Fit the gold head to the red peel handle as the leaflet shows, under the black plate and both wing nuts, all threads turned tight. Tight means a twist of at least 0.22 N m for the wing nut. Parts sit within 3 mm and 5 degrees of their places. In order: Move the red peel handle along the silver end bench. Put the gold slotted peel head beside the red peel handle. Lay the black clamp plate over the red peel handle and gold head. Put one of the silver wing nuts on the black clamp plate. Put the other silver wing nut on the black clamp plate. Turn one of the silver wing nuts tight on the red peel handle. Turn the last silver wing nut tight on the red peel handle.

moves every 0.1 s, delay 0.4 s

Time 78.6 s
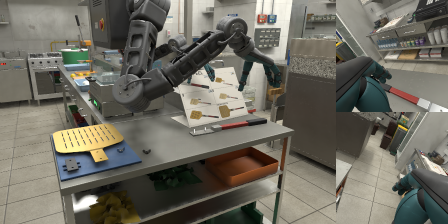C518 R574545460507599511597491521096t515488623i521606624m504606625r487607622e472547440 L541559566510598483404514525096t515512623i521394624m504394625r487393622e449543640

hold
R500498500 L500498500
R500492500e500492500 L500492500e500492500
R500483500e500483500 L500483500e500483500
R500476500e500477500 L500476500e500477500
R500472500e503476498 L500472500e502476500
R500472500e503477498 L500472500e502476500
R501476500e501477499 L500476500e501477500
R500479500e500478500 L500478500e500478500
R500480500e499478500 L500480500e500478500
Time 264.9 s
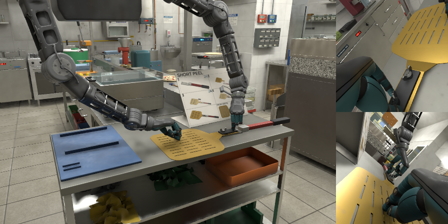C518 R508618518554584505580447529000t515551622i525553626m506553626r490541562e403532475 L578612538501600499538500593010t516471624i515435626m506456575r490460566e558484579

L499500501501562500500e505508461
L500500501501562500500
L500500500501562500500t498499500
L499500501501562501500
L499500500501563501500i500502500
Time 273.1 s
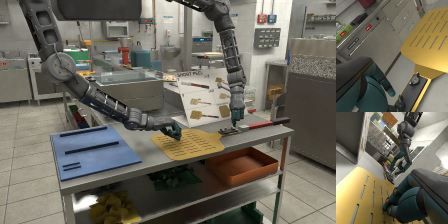C518 R508618518554584505580447529000t515551622i525553626m506554626r490541562e403531475 L579607538500600500508500600010t515470624i515436625m506456575r490460566e560475583

L500508500499532500500
L498504501500545500500e506513472
L499501501501553500500
L499500500501558501500i500501500
L499500501501560501500
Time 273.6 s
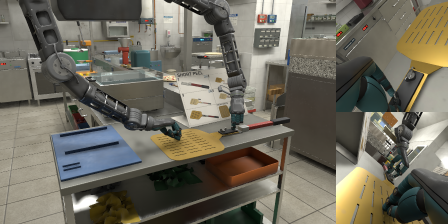C518 R508618518554584505580447529000t515551622i525553626m506554626r490541562e403531475 L578612538500600499523501597010t515470624i515436625m506456575r490460566e559482579

L499500501501561501500
L499500501501561500500t499499500
L499500501501561500500
L499500501501561501500i500502499e504497469
L499501501501561501500t499498499
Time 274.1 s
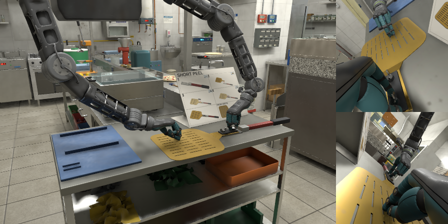C518 R508618518554584505580447529000t515551622i525553626m506553626r490541562e403531475 L578612538500600499594500534011t515471625i515435626m506456575r490460566e561488561

L499500501501560501500
L499500501500560501500
L499500500500561501500e505485482
L498500500500561500500
L498500500500561500500
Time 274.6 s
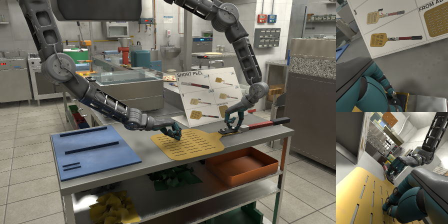C518 R508618518554584505580447529000t515551622i525553626m506554626r490541562e403532475 L578612538500600500576500435010t515471624i515436625m506456575r490460566e563487548

L498501500500559500500
L498499500501526500500t498498500
L497496501500479500500i500501500
L498493501500447500500
L498491501500437500500i500499500
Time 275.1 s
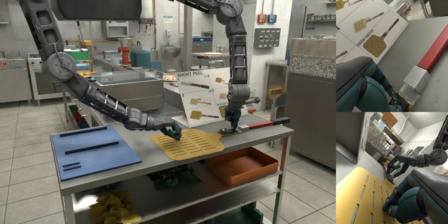C518 R508618518554584505580447529000t515551622i525553626m506553626r490541562e403531475 L579612538500600500480500402010t516471624i515436625m506456575r490460566e565480541

L498491500500436500500
L498492500499436500500t501501500
L499494500499436500500
L499496500499436500500
L499498500500436500500e498502525
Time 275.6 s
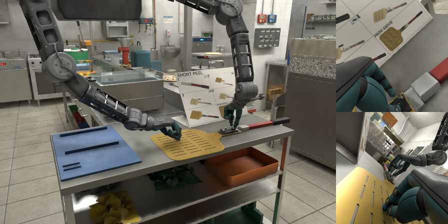C518 R508618518554584505580447529000t515551622i525553626m506554626r490541562e403531475 L578609538501600500550500413008t514469624i515437625m506456575r490460566e565481547

L499499500500436500500
L500500500499436500500
L500500501499436500500
L500501501499436499500
L500501500500436499500
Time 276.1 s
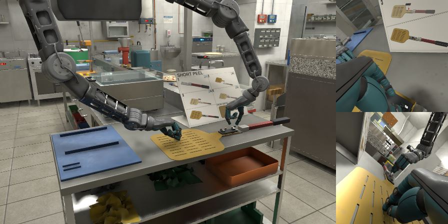C518 R508618518554584505580447529000t515551622i525553626m506554626r490541562e403531475 L578607538500600501600500495009t515470624i515436625m506456575r490460566e564483556

L500500501500441500500
L500500500499449500500
L500500501499458499500
L499500502500474499500
L499500501500489500500
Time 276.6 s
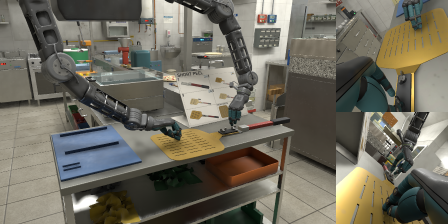C518 R508618518554584505580447529000t515551622i525553626m506554626r490541562e403532475 L578607538500600501542500591009t515470624i515436625m506456575r490460566e562477577

hold
hold
hold
hold
hold
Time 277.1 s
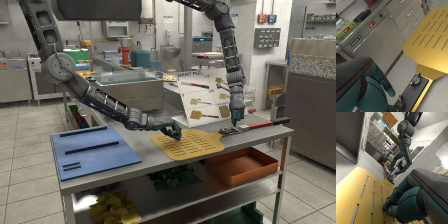C518 R508618518554584505580447529000t515551622i525553626m506554626r490541562e403532475 L579607538500600500503500600009t515470624i515436625m506456575r490460566e560475583

hold
Le497502505
hold
Le494503509
L500500499
Le494504508
Le494504508
hold
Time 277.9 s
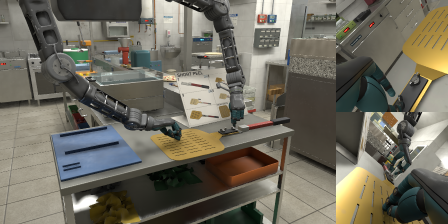C518 R508618518554584505580447529000t515551622i525553626m506554626r490541562e403532475 L579607538500600500503500600009t515470624i515436625m506456575r490460566e559475585

L499500499500501500500e494504507
Le493505508
L498501501e493506508
Le494505507
Le493506508
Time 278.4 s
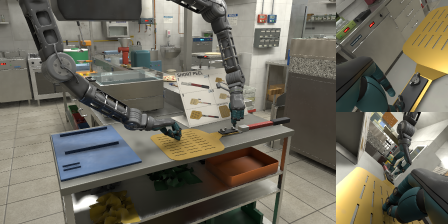C518 R508618518554584505580447529000t515551622i525553626m506554626r490541562e403531475 L579607538500600500503500600009t515470624i515436625m506456575r490460566e556477588

Le492506508
hold
hold
hold
hold
